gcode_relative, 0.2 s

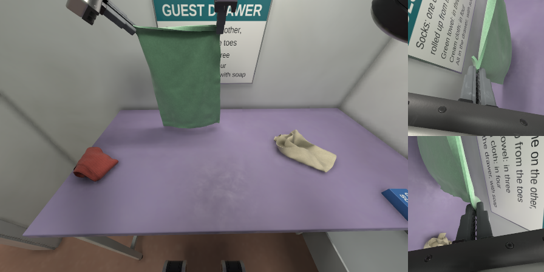R 614 -45 1208, 54 0 -84, 84 0 54, 4. L 616 207 1206, 44 -58 -69, -84 0 -54, 3. Base. Head 0 43. Camera 123 0 1247, 73 0 -68, 0 -100 0

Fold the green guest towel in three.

T1 G91 G1 X0.0 Y0.0 Z0.0 A0.0 B0.0 C0.0 S0.0
T2 G91 G1 X0.0 Y0.0 Z0.0 A0.0 B0.0 C0.0 S0.1
